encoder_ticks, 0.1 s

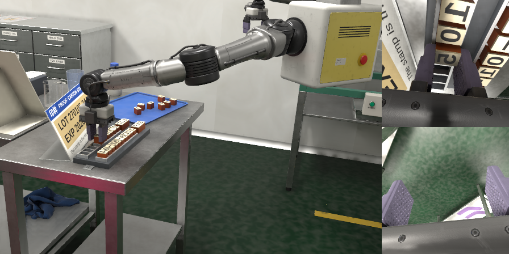R joints 102 27 -89 88 100 -96 62, 561 -108 301, 0 0 -100, 0 -100 0, 94. L joints 107 112 -119 70 89 -75 93, 159 816 56, 0 0 -100, -74 -67 0, 26. Torso joints 337. Base. Camera -1077 1242 572, 80 -50 -35, -51 -86 5
3206,2357,1033,3049,3189,950,2748,94,3266,3318,689,2848,3056,1190,3105,26,337,0,0,2048

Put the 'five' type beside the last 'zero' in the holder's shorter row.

3206,2357,1033,3049,3189,950,2748,94,3270,3313,670,2841,3063,1204,3102,23,337,0,0,2048
